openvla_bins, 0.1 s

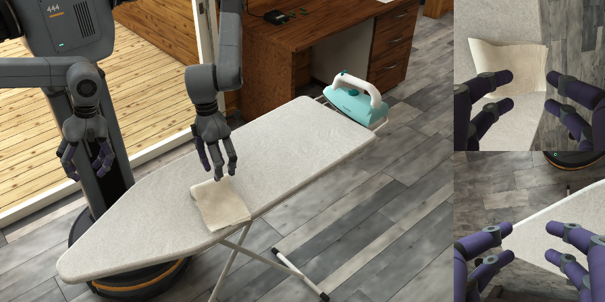R -393 52 1235, -15 84 52, 85 -16 50, 44, tips 22 -31 176, 22 32 176, -22 32 176, -22 -32 176. L -22 48 1242, 16 85 49, 44 39 -81, 44, tips 22 32 176, 22 -32 176, -22 -32 176, -22 32 175. Camera 1865, -8 -77 -63

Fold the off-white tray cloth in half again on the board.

128 128 128 128 128 128 75 128 128 128 128 128 128 128 128 128 128 128 128 126 122 128 128 128 128 76 128 128 128 128 128 128 128 128 128 128 128 128
